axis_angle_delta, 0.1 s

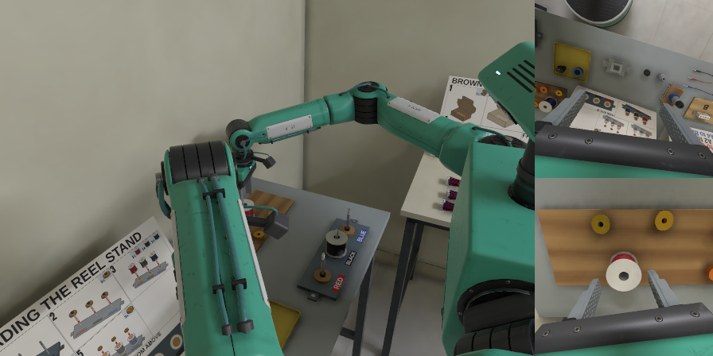R 704 -292 888, -1 1 -100, -8 100 1, 69. L 465 286 1168, 0 0 -100, 0 100 0, 110. Base. Camera 228 643 1644, 33 -77 -55, -93 -37 -3

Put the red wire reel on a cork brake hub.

right position: 0.3 0.0 -0.3; rotation: -0.29 -0.96 0.04 0.8
left position: -0.1 0.0 0.0; rotation: -0.12 -0.99 0.04 0.1
